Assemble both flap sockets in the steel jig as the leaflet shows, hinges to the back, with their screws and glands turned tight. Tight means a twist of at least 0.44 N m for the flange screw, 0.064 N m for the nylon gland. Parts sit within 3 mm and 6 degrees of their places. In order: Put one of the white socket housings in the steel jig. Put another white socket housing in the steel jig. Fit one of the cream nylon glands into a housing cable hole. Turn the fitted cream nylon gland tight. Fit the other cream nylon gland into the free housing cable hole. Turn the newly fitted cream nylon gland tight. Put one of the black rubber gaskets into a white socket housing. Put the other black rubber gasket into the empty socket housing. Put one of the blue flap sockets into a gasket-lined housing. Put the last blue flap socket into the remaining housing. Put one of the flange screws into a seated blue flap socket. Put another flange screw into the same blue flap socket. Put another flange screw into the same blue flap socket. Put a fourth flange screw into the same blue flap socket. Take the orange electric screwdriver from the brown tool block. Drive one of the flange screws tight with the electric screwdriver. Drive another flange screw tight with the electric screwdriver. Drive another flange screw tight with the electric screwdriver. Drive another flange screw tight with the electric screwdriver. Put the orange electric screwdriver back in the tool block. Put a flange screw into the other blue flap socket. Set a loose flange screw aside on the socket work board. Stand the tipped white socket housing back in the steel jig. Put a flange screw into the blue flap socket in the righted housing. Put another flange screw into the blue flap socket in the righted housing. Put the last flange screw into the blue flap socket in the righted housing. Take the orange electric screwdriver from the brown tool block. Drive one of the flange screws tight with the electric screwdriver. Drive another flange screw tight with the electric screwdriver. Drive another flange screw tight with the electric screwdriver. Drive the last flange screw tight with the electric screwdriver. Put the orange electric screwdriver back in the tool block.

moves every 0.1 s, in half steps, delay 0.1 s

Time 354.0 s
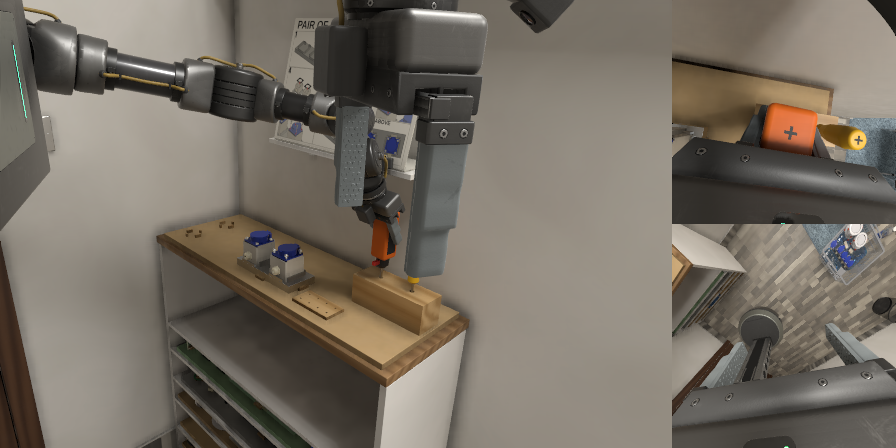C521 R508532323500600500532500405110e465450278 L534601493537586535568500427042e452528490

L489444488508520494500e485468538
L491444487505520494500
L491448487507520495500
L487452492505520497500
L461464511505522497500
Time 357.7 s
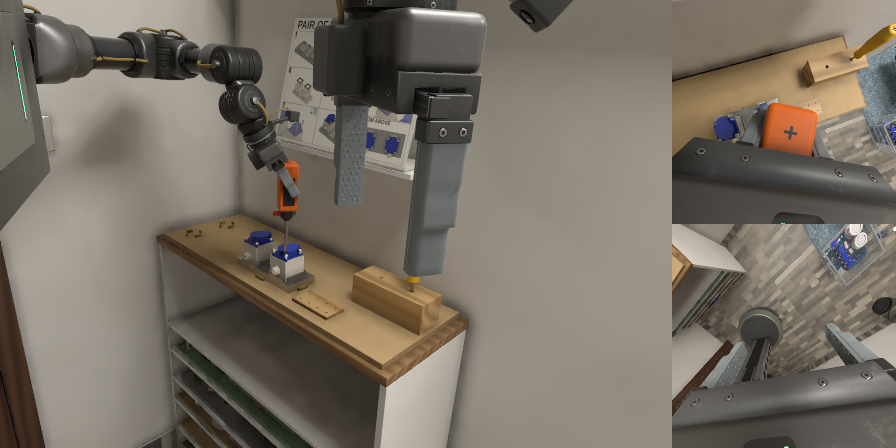C521 R508532323500600500532500405110e465450278 L480582506548586514527500404042e402514537

L499502498
L500504500
L500504500
L499498498
hold
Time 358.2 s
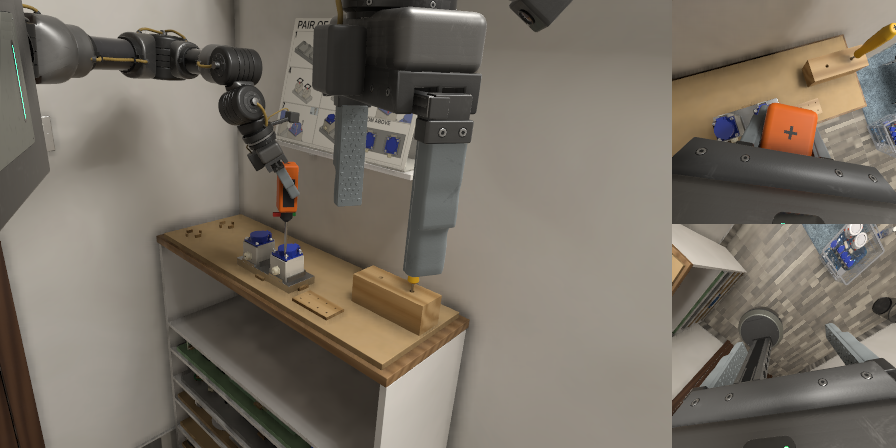C521 R508532323500600500532500405110e465450278 L480582506548586514527500404042e402515537

L500498500
hold
hold
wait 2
L500496500
L500494500
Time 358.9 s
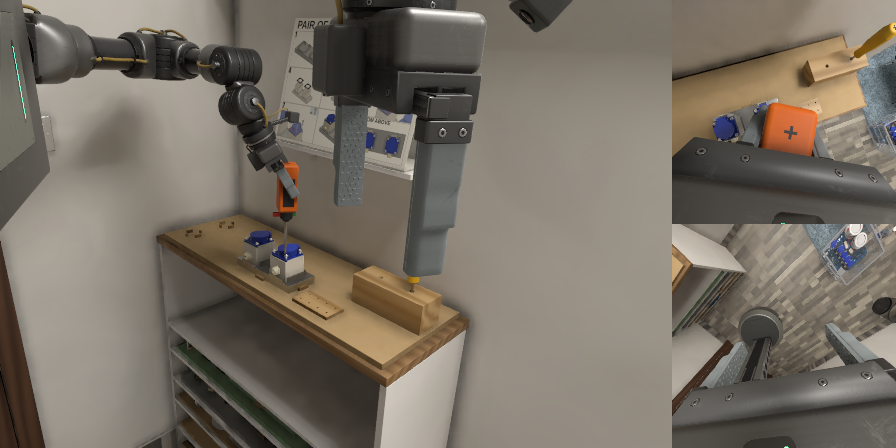C521 R508532323500600500532500405110e465450278 L480582506548587514527500404042e402515537

hold
L503496500
L503500500
L500502500
L499504498
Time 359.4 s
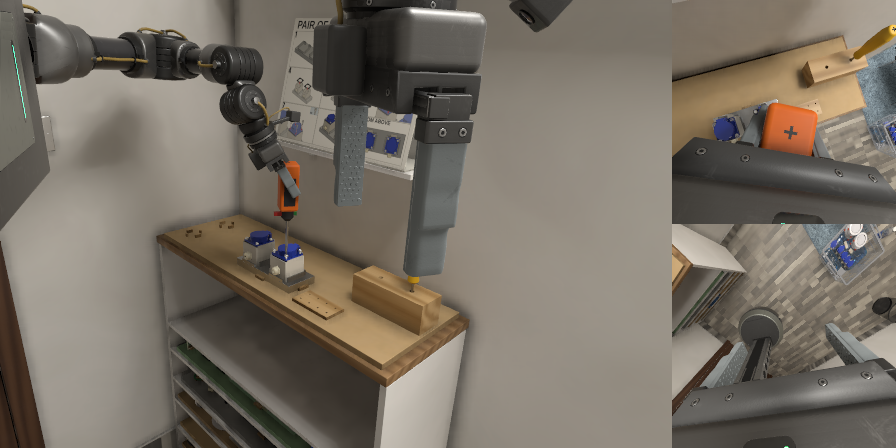C521 R508532323500600500532500405110e465450278 L480582506548586514527500404042e402515537

L499504498
hold
L499498498
hold
hold
hold
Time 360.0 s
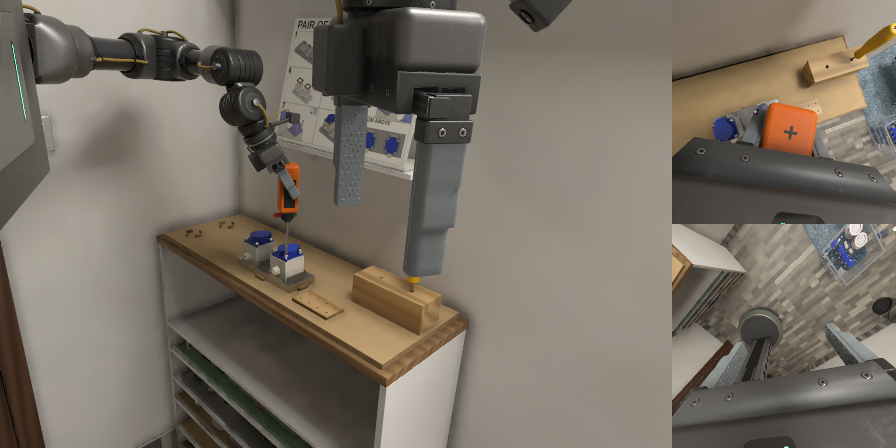C521 R508532323500600500532500405110e465450278 L480583506548586514527500404042e403515537

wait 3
L498502501
L498508501
L498512501
L498514501
L500516500498502501500
